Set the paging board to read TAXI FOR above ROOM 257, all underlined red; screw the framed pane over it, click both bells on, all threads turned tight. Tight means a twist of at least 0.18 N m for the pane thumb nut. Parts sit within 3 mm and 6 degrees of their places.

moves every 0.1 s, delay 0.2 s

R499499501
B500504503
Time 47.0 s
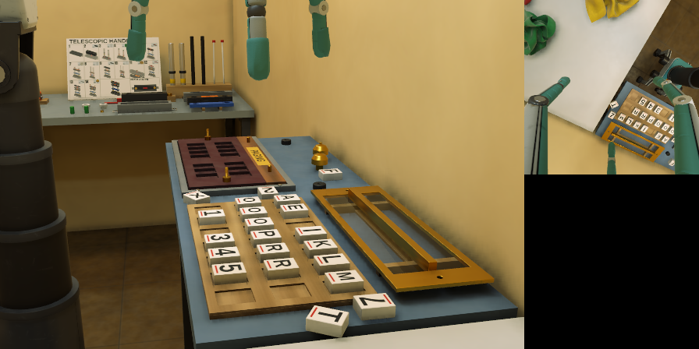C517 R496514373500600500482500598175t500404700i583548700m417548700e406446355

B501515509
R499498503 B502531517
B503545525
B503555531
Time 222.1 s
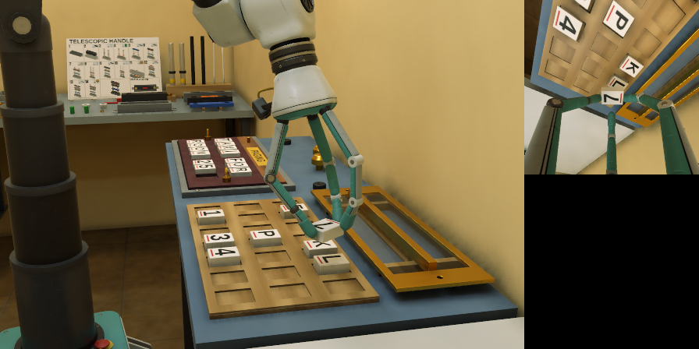C517 R522574429524594477593484532039t500472700i524516700m482510698e445446411

R469499561500458499500
R469499560500458499500
R470499560501458499500
R470499560501457499500
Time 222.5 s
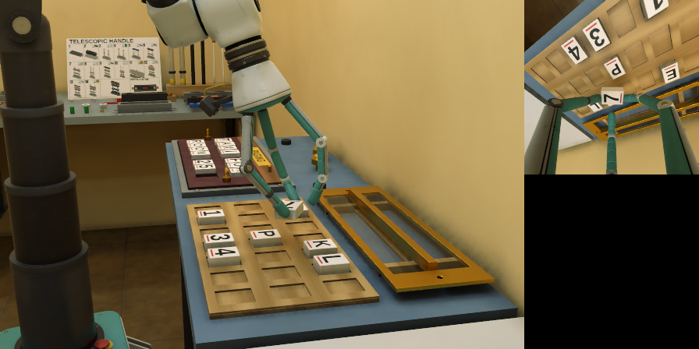C517 R513574450533594490567483572039t500472700i524516700m482510698e442442410

R470500559501457499500
R471499560501458499500i493489497
R472499560501458499500
R473498560501458499500
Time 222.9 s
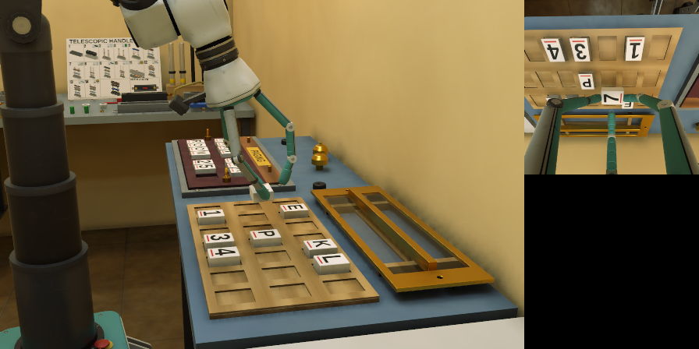C517 R503574471535593508524482595039t500472700i524516700m482510698e442443410

R473499560501458499500
R472499560502458499500
R473499560502457499500
R474499560502457499500
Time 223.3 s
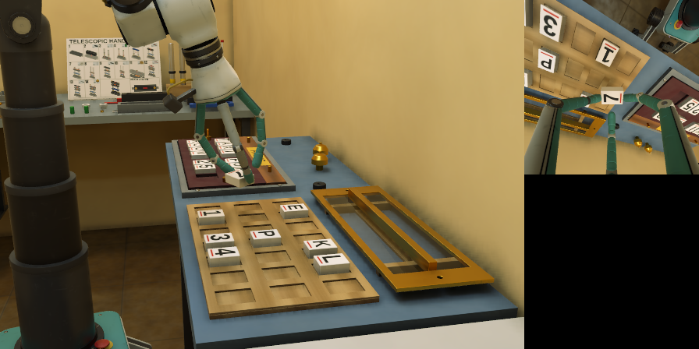C517 R493574492528593525477482595039t500472700i525516700m482510698e444448411

R474499561502457499500e516528512
R474499562502457499500
R474499562501457500500
R475501560501459500500
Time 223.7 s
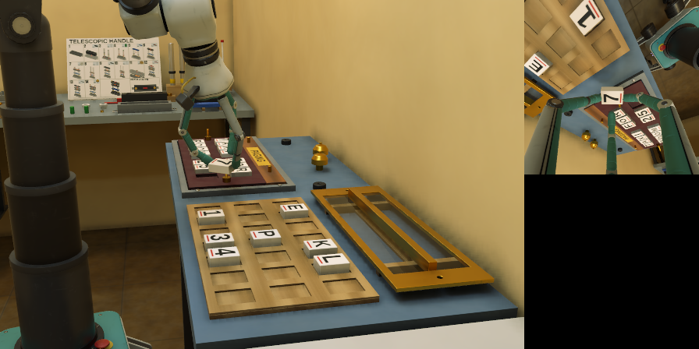C517 R483574513513592537434480572039t500472700i525516700m482510698e447457413

R479510550501466500500
R484519536501475500500
R490524520500486500500
R495521509
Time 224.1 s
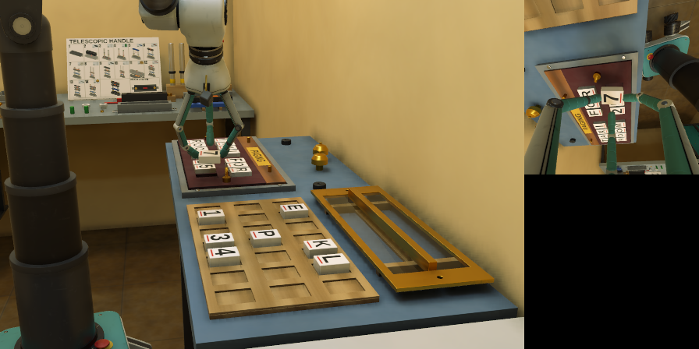C517 R474576532496591540409480536039t500472700i525516700m482510698e456469422

R497514503500498500500
hold
hold
R499499501500500499500
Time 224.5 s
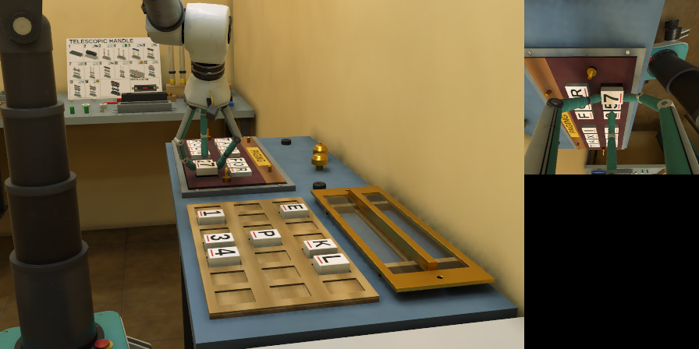C517 R472583535492591540406479528039t500472700i525516700m482510698e459476427

R499499501
hold
hold
R499500499
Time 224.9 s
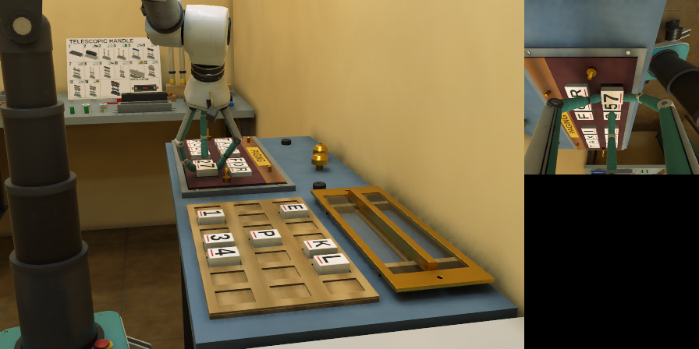C517 R472583535492591540406480528039t500472700i525516700m482510698e459477427

R500501498
R500501497
hold
R499501499
R498502500
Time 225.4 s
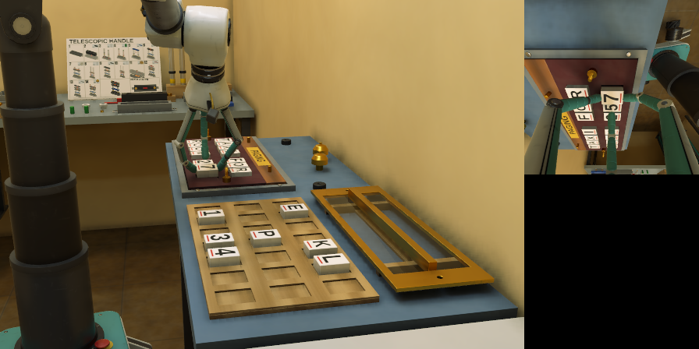C517 R473583535492591540406480528039t500472700i525516700m482510698e459476427

R498503500
R499503500
R499502500
R499501500
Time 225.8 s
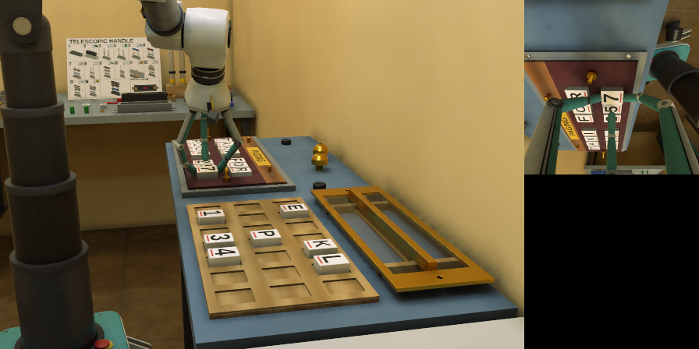C517 R473584534492591540406480528039t500472700i525516700m482510698e459477427

hold
hold
hold
hold
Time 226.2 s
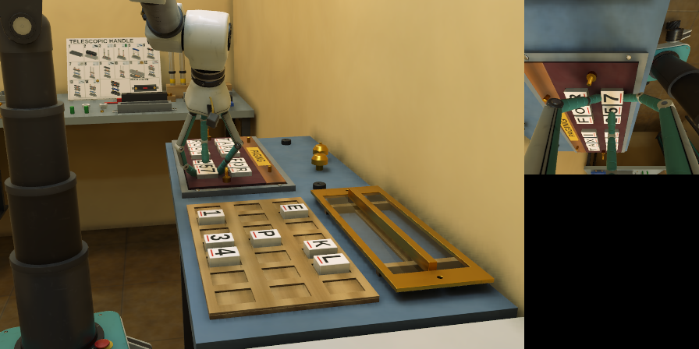C517 R473585534492591540406480528039t500472700i525516700m482510698e458477427

hold
R499500500
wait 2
Rt500503499i497495499
Rt500499500i500500501
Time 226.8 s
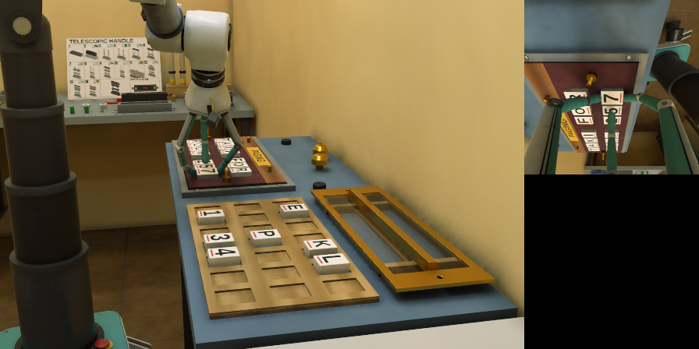C517 R473585534492591540406480528039t500472700i525516700m482510698e458477427

Ri501500500m499501500
Rt500498500i502500500m498501500
Rt500498500i503500500m497502500
Rt500497500i503501500m497502500
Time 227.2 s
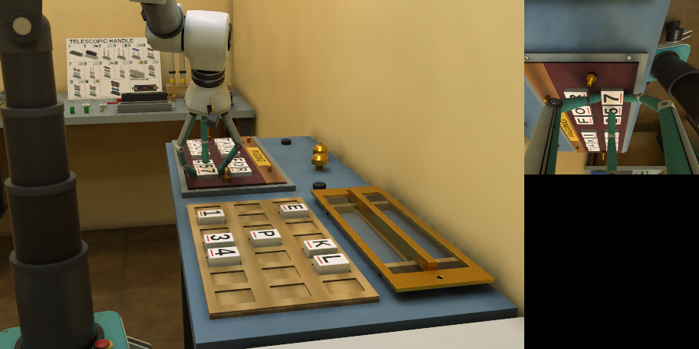C517 R473585534492591540406480528041t500471700i525517700m482511698e458477427

Rt500495500i505501500m493504501
Rt500495500i505500499m493504501
Rt500495500i505500499
Ri504499500m497501501
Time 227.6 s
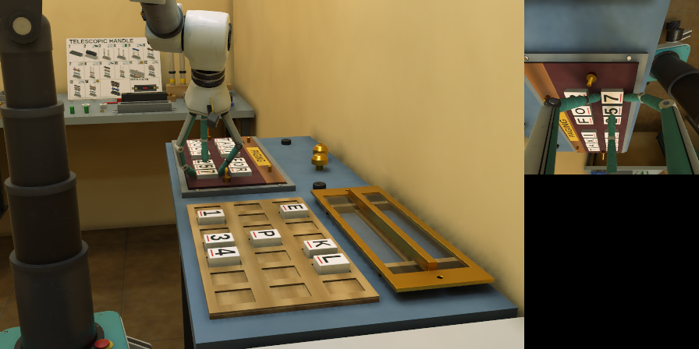C517 R473585534492591540406480528049t500468699i527518700m476514698e458477427

Rt500494500i505501500m497502500
Ri505501501m497501501
R499494500t500495501i505501501
R500484500t500499501i502500501
R504474496499505500500t500498501i503500500m498501500
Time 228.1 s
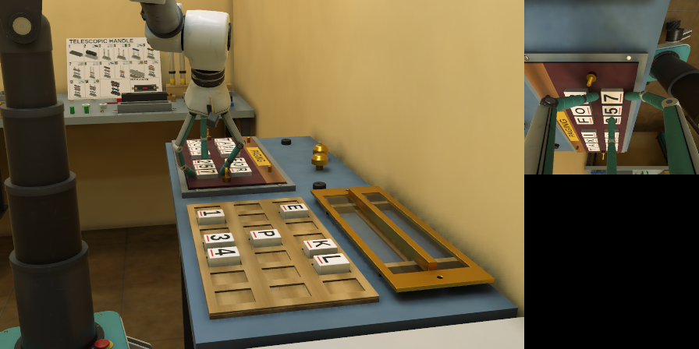C517 R473585534492591540406480528058t500464699i531518699m471517699e458477427

R510467488498513500500t500491500i508505500m490506500
R520470477497524501500t500481500i516510500m482511500
R529479467495535502500t500481500i516511500m481511500
R536490461495542503500
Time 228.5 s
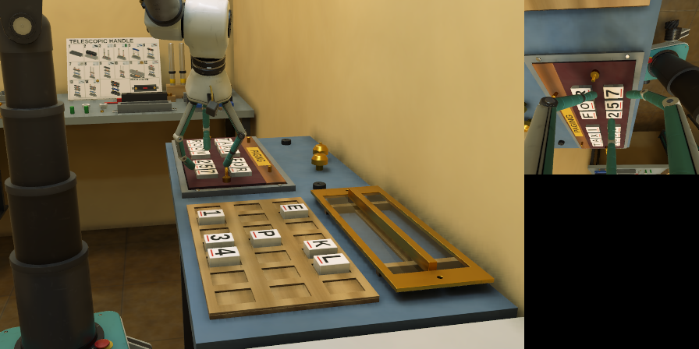C517 R474579532494592539408480533068t500459700i536519700m466519700e458473424

R539496458494546503500
R542498457495547504500
R542498456495548504500
R543498456496548505500
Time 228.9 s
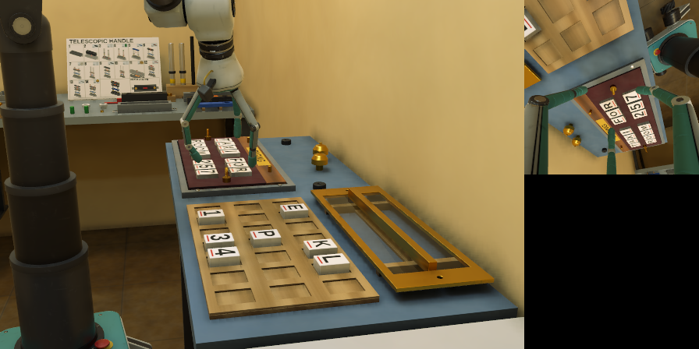C517 R487574520508594533432481571107t500440700i552530700m448530700e453465419

R543499455496548506500
R543498456497548506500
R543498456498548506500
R544498456499548506500e506495502
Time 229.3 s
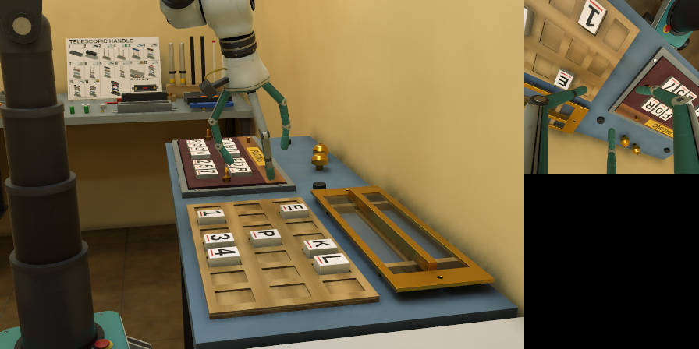C517 R502574504518596521481482597107t500440700i552530700m448530700e452462417

R544498456500548506500
R545498456501548506500
R544498455502548506500
R545498454503547506500
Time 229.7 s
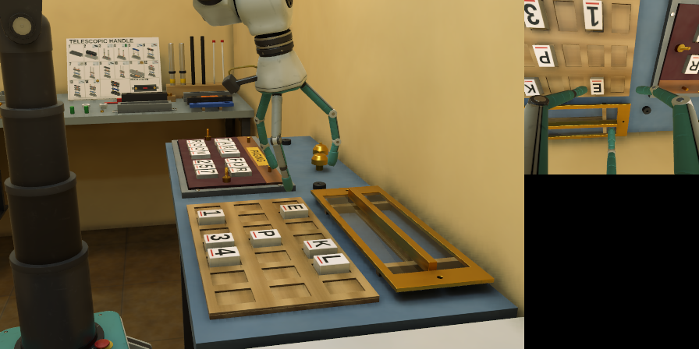C517 R518574488519598509537484592107t500440700i552530700m448530700e454461418

R545498454504547505500
R542501457505545504500
R537507462504541503500
R527513471503532502500
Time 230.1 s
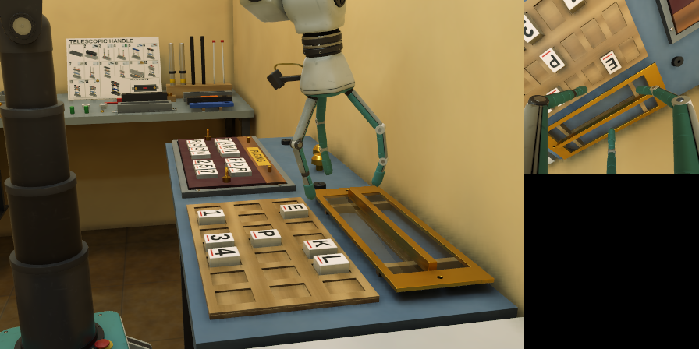C517 R534574473514599503581486558107t500440700i552530700m448530700e457462420

R516519483
R507517492500508500500
R501511498
hold
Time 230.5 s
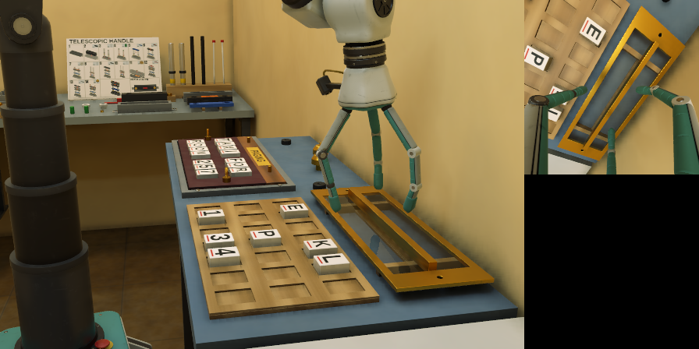C517 R544578462512599503597488521107t500440700i552530700m448530700e460467423

hold
hold
R498499501
hold
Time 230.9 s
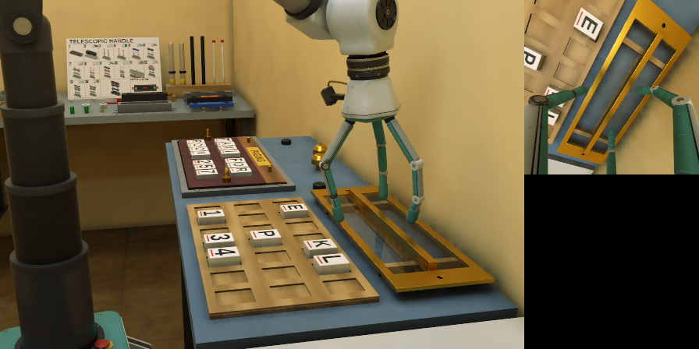C517 R545581461512599502597488519107t500440700i552530700m448530700e461468425

hold
R498498501
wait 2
R498505502
R498512502
R498516503
R499514501
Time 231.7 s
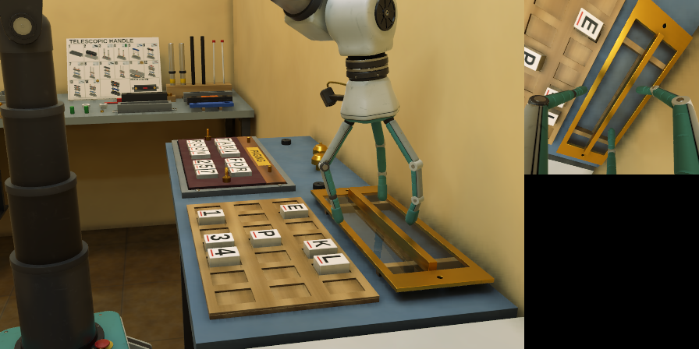C517 R545582461512599502597488519107t500440700i552530700m448530700e461469425

R499508501
hold
hold
Rt500501500i498498500m502499500
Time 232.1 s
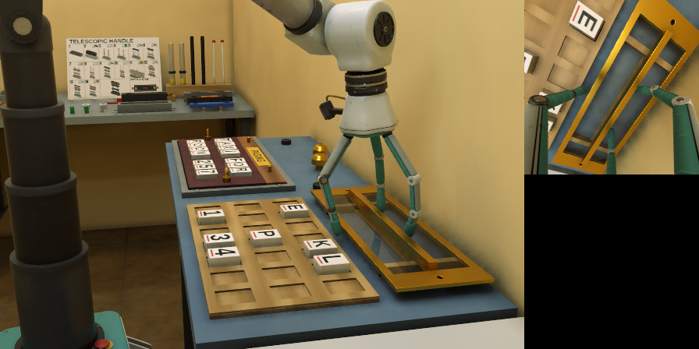C517 R545587462512599502597488519107t500440700i552530700m448530700e461472426

Rt500507500i493496500m507496500
Rt500511500i490494500m510495500
Rt500511500i490494500m510494500
Rt500498500i490493500m510494500
Rt500503499i496496499m503496499
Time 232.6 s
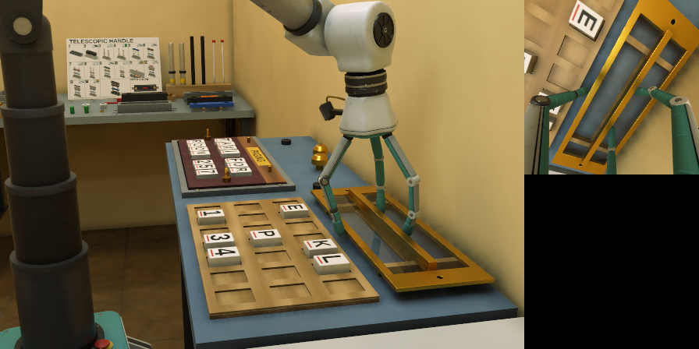C517 R545587461512599502597488519096t500445700i546528700m453528700e461472426

Rt500512498i488491498m512491498
Rt500523497i479486496m520487496
R498497501t500524497i477484495m523484495
R499490501i482484496m518485496
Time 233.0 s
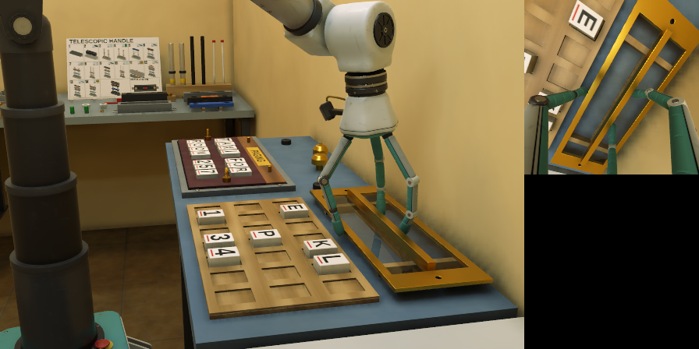C517 R545587461512599502597488519087t500444699i540525699m460525699e461472426

R499481501t500523498i487485497
R499469501
R496461504
R488459515
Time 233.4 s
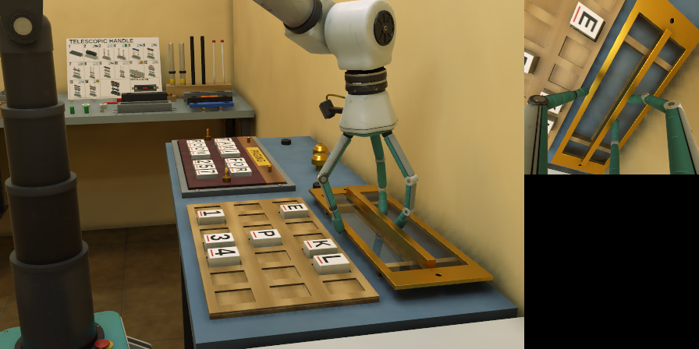C517 R545585461512599502597488519073t500445699i527524698m473525698e461471426

R479463529
R470475542
R464486551e499496498
R461494555
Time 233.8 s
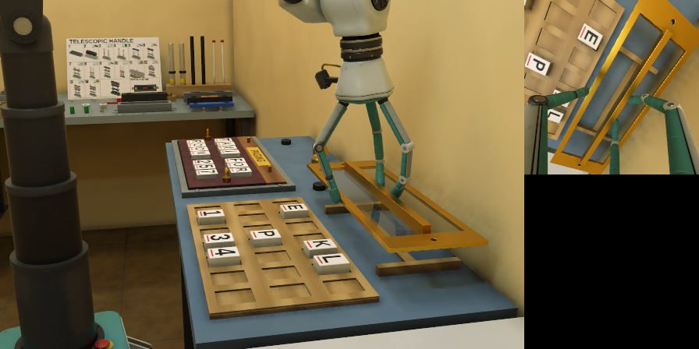C517 R542574465512599502597488519072t500445699i526525698m473524698e459465422

R460497557501500500500
R460497557
R459498557
R460497557
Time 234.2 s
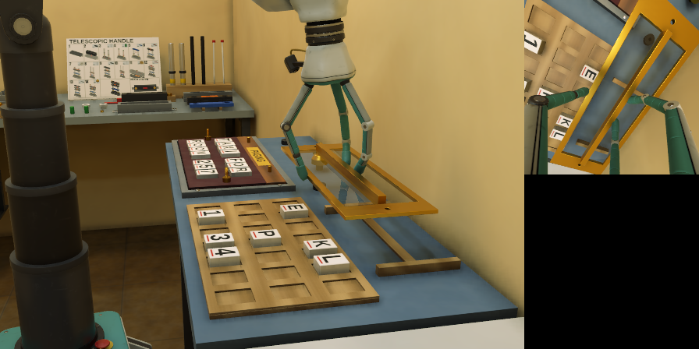C517 R530571482512599502597488519072t500445699i526525698m473524698e459465422

R460498557
R460497557
R460498556
R460498556e510527523
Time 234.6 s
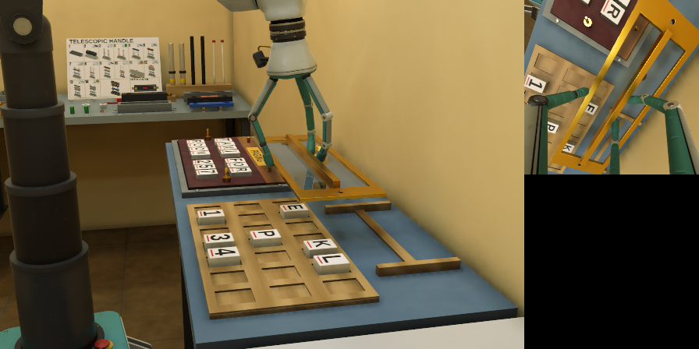C517 R516571501512599502597488519072t500445699i526525698m473524698e461472426

R460498556e511528527
R460497557e511530530
R459497557e510532534
R460498556e509534537
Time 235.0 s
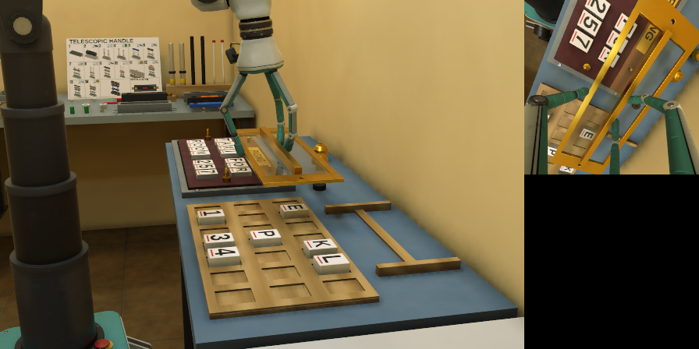C517 R503571520512599502597488519072t500445699i526525698m473524698e464482434

R460498556e509534541
R460498556e508533544
R460497556e506532547
R462497554e504530548
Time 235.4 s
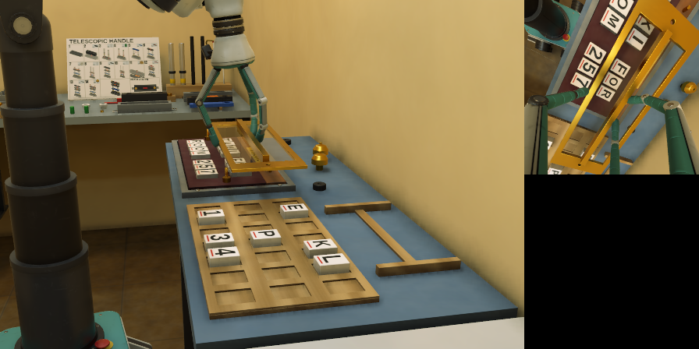C517 R490571538512599502597488519072t500445699i526525698m473524698e468494447

R464498550e501527547
R470504542e499522539
R477510532e496517529
R485515519e495511515
